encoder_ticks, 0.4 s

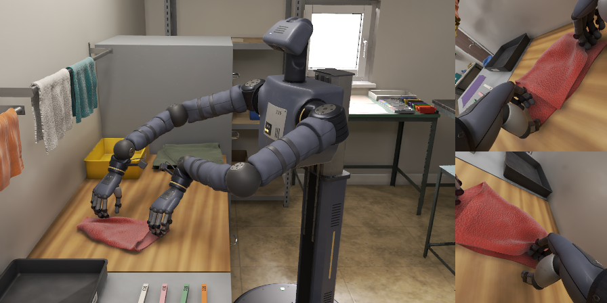R joints 70 34 -84 72 72 -47 7, 659 -158 20, -4 -3 -100, 84 55 -5, 32, tips 15 23 124, 21 70 125, 4 70 125, -13 71 121, -28 73 110. L joints 71 13 -97 95 33 -95 112, 534 11 17, 5 2 -100, -90 -42 -5, 32, tips 15 -23 124, 21 -70 125, 4 -70 125, -13 -71 122, -27 -73 109. Torso joints 672. Base. Camera 883 1256 731, -40 -85 -33, -91 42 1
2845,2439,1096,2871,2864,1518,2127,32,15,23,124,21,70,125,4,70,125,-13,71,121,-28,73,110,2859,2191,939,3124,2428,965,3317,32,15,-23,124,21,-70,125,4,-70,125,-13,-71,122,-27,-73,109,672,0,0,2048

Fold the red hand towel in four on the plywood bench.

2823,2457,1107,2892,2837,1577,2139,33,15,23,124,21,70,125,4,70,125,-13,71,121,-28,74,110,2858,2190,938,3122,2427,967,3317,16,16,-36,121,21,-64,124,4,-66,124,-13,-65,122,-27,-68,109,672,0,0,2048
